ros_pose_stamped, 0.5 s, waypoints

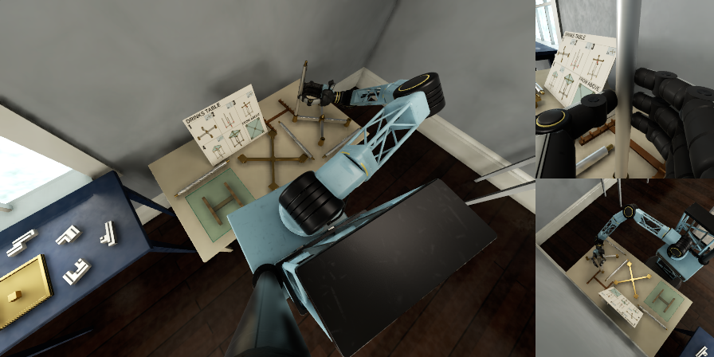R 644 -408 880, 58 81 0, 81 -58 -1, 15, tips 0 -20 175, 30 18 178, 0 18 177, -30 19 177. Base. Camera -8 174 1615, 36 -20 -91, -48 -88 0
pose: {position: {x: 0.6443, y: -0.4084, z: 0.8797}, orientation: {x: -0.631, y: -0.320, z: -0.628, w: 0.325}}
gripper: {position: 0.0152}
thumb: {thumb_x: 0.0000, thumb_y: -0.0201, thumb_z: 0.1749}
index: {index_x: 0.0303, index_y: 0.0181, index_z: 0.1777}
middle: {middle_x: 0.0000, middle_y: 0.0185, middle_z: 0.1774}
ring: {ring_x: -0.0303, ring_y: 0.0187, ring_z: 0.1774}
base: {forward: 0.0000, left: 0.0000, turn_left: 0.000}

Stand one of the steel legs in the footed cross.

pose: {position: {x: 0.6446, y: -0.4089, z: 0.8708}, orientation: {x: -0.631, y: -0.319, z: -0.628, w: 0.326}}
gripper: {position: 0.0005}
thumb: {thumb_x: 0.0000, thumb_y: -0.0001, thumb_z: 0.1659}
index: {index_x: 0.0303, index_y: 0.0052, index_z: 0.1728}
middle: {middle_x: 0.0000, middle_y: 0.0064, middle_z: 0.1724}
ring: {ring_x: -0.0303, ring_y: 0.0066, ring_z: 0.1724}
